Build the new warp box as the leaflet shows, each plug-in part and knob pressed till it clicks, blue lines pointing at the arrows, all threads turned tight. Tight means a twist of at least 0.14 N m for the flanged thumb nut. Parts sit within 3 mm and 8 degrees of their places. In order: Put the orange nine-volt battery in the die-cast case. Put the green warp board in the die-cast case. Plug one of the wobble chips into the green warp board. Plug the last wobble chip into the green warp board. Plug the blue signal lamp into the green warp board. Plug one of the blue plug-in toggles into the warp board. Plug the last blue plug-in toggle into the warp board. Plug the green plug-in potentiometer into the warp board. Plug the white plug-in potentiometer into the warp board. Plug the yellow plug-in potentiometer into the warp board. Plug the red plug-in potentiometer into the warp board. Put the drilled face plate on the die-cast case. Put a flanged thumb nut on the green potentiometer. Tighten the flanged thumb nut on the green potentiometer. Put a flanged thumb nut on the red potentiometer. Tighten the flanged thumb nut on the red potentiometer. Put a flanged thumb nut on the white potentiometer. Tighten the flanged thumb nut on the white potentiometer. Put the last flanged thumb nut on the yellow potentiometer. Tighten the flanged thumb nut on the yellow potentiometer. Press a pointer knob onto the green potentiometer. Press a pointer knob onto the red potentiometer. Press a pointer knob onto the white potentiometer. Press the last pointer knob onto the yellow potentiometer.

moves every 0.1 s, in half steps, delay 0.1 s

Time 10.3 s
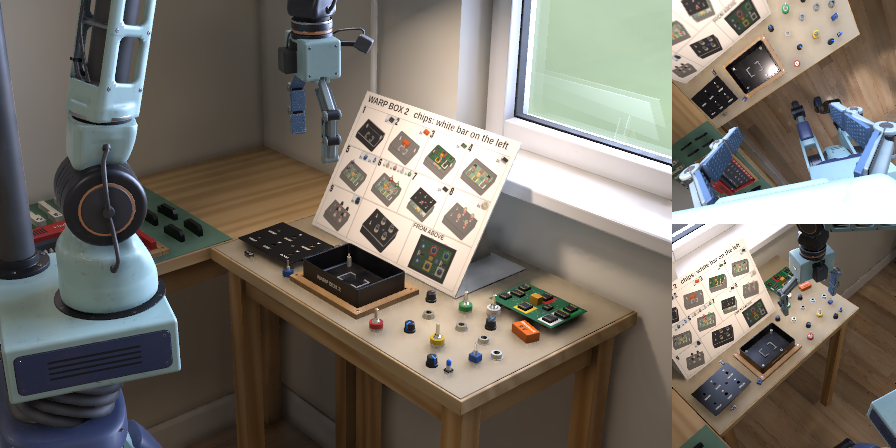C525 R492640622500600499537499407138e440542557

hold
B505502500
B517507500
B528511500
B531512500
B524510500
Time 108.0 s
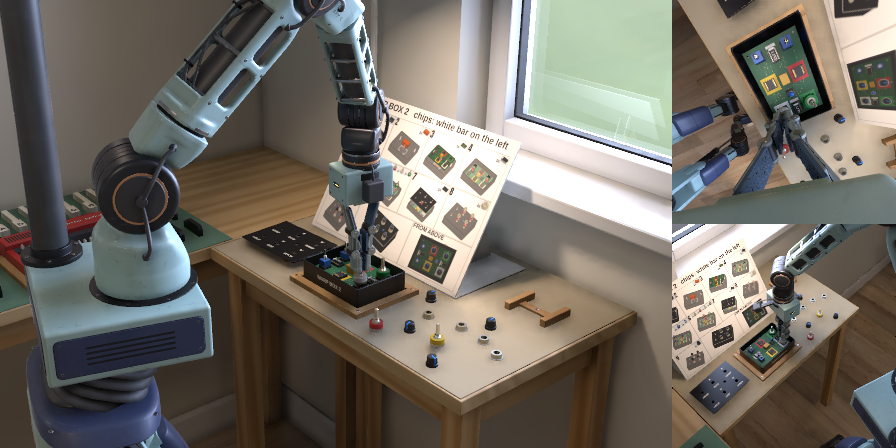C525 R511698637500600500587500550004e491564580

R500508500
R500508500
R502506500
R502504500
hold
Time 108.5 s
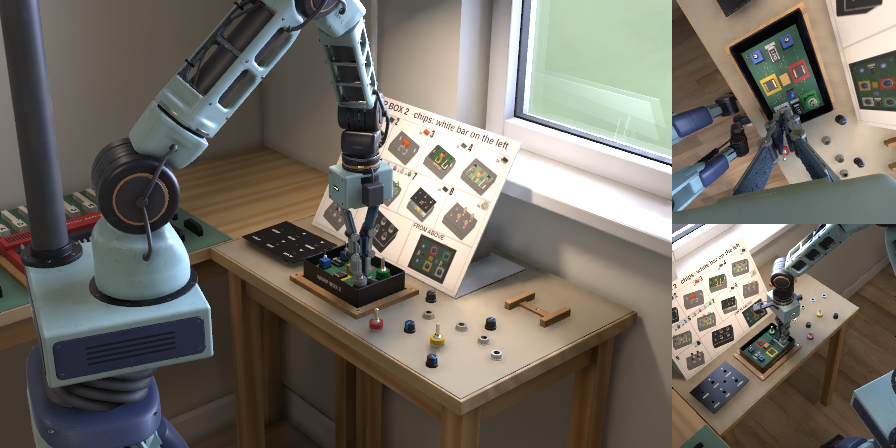C525 R511700637500600500587500550004e491565581

hold
R502510500
R502518500
R502526500
R502532500
R502532500
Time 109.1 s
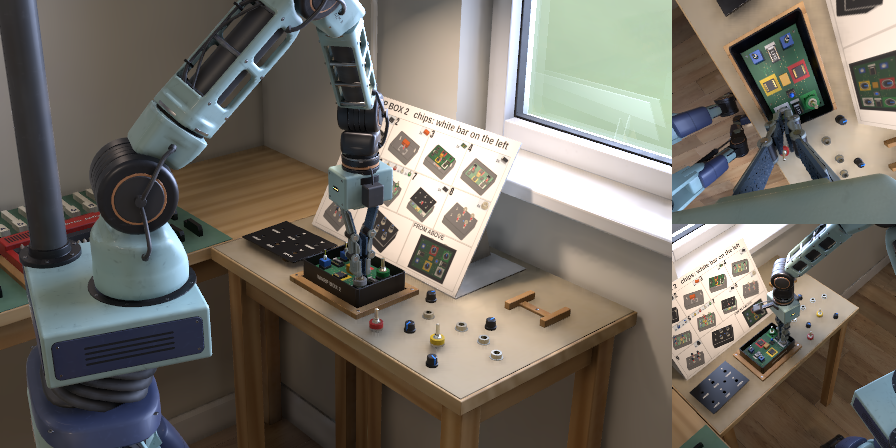C525 R511700637500600500587499550004e492566581

hold
hold
R502520500
R502514500
R502510500
R502506500498500500510
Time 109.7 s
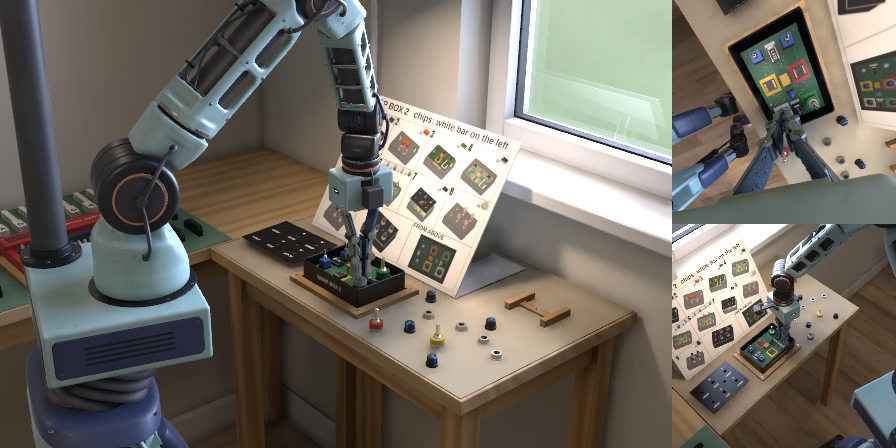C525 R511701637500600500587500550004e492566582

R502504500500500500507
R502502500
hold
hold
hold
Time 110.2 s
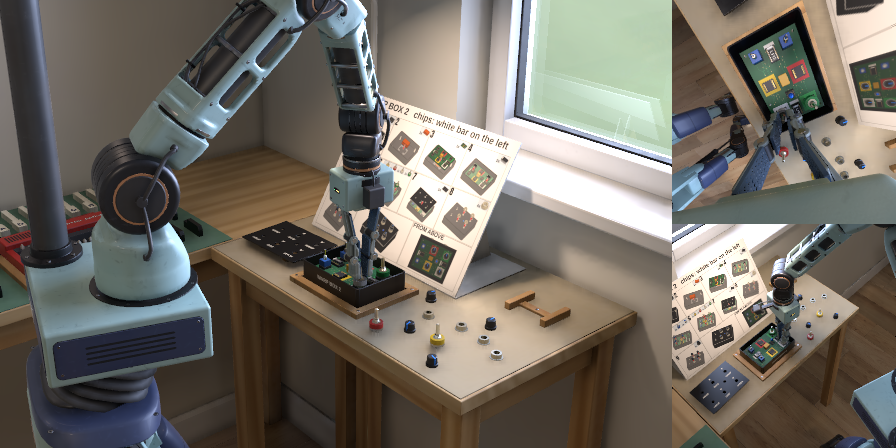C525 R511701638500600501587500550013e492566581

hold
hold
R500480500
R505460493500500500504
R524448469
R547452442500502500500
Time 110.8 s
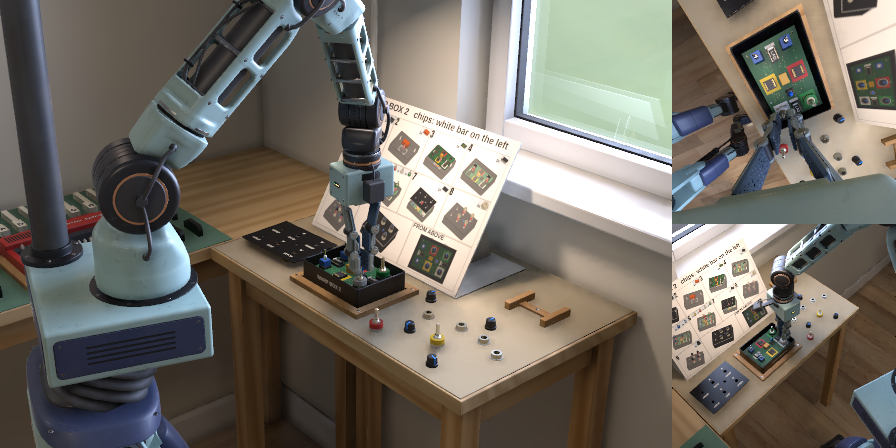C525 R512697637500600500587500550014e490564579

R567472417498504500500
R577492406498506500500
R579502404500508500500
R579504404500510500500
R572516413500508500500
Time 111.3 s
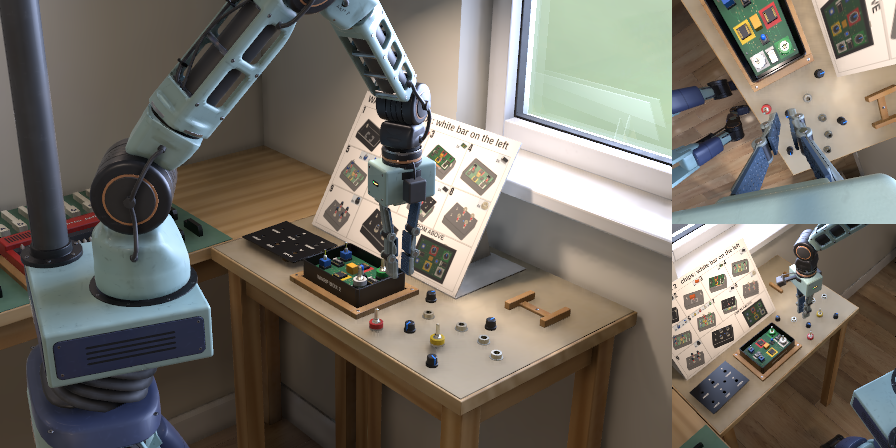C525 R529690615500600500589500546017e491560564

R558532431500506500500
R537542457498504498500
R514542484498504498500
R502526498
hold
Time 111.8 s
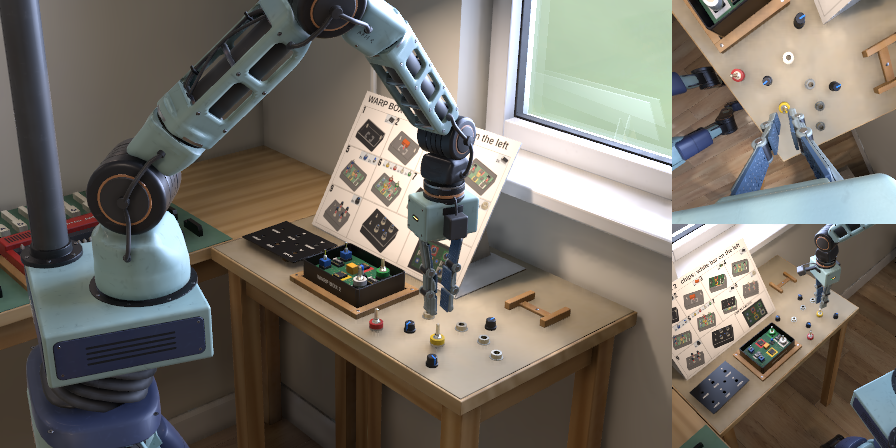C525 R542699599500600500591500541017e497566557

hold
hold
hold
hold
hold
R500516500
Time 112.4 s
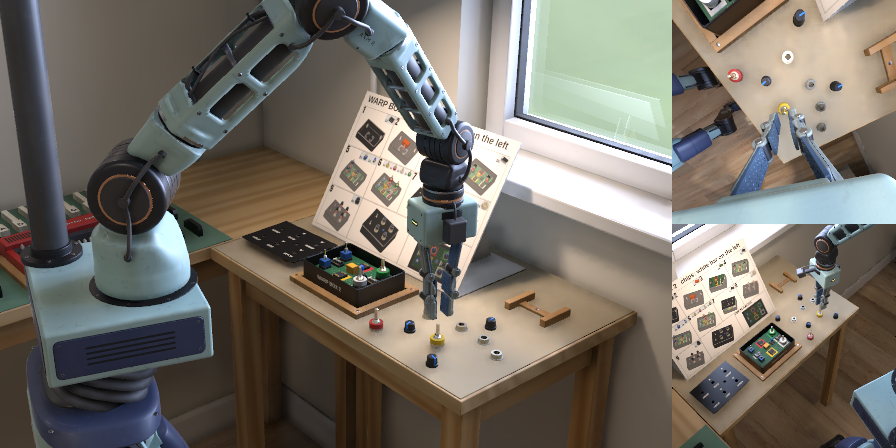C525 R542700599500600500592500540017e498566557

R500532500
R500538500
R500534500e520520500
R500522500e514514496
Re504504500
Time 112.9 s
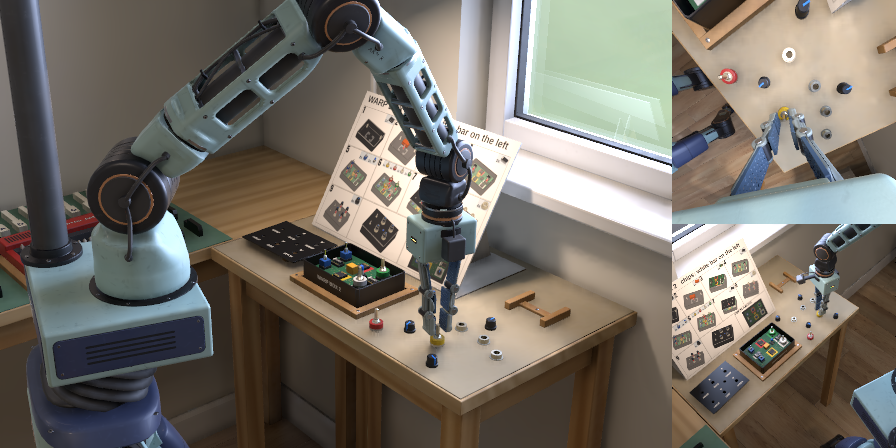C525 R542707599500600500591500540017e502570558

hold
R500498498500500500483
R500500498
hold
hold
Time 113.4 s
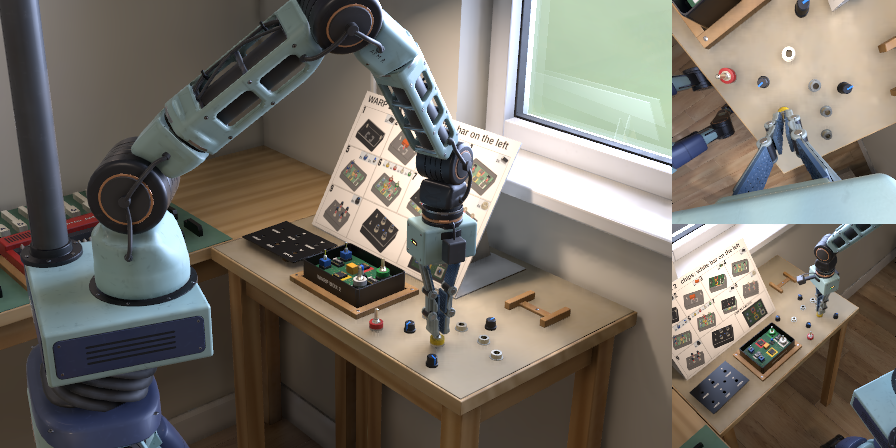C525 R542708599500600500592500540005e502571558

hold
hold
hold
hold
R500482500
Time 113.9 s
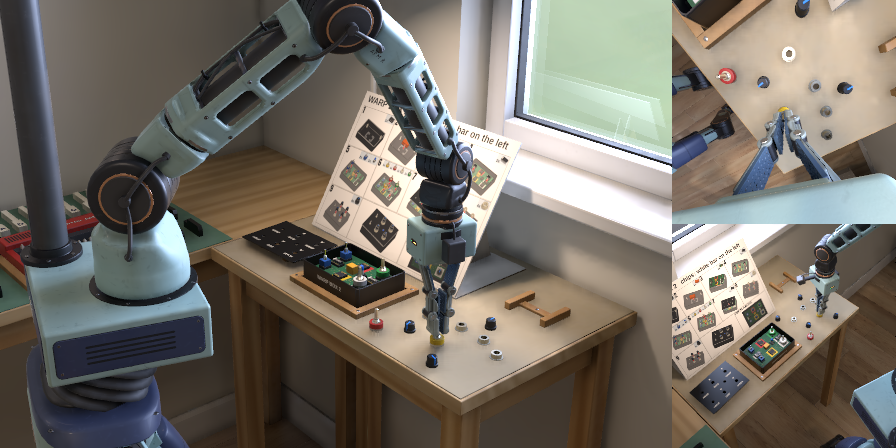C525 R542708599500600500592500540004e502571558

R500460500
R500432500
R497412504500498500500
R481414524
R461432547500498502500
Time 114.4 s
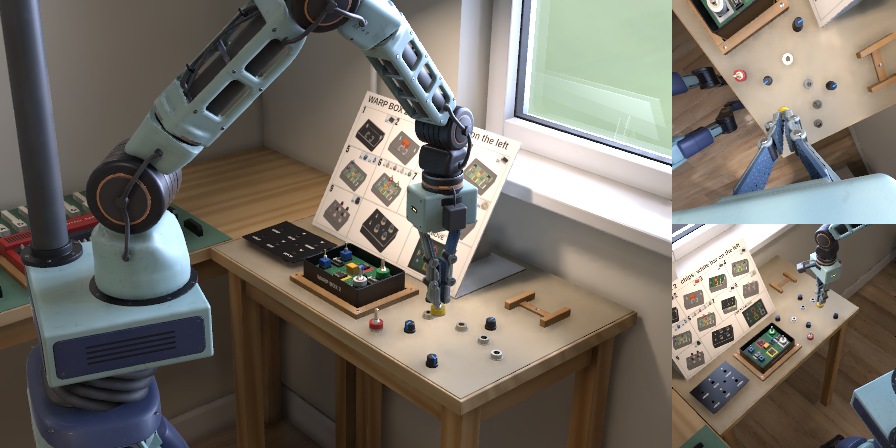C525 R541691600501600500591499541004e495563555

R442462569
R429488583500496500500
R424500592500496500500
R425500594500496502500
R425500594
